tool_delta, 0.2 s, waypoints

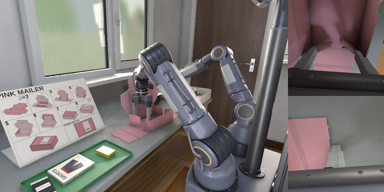R 227 434 1188, 0 100 0, 66 0 75, 0. L -11 368 910, -1 100 1, 75 1 -66, 87. Base. Camera 447, 0 28 96, 100 -1 0

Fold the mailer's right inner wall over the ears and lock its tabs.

R501493498500500499501 L501501510499500499501 B500500500
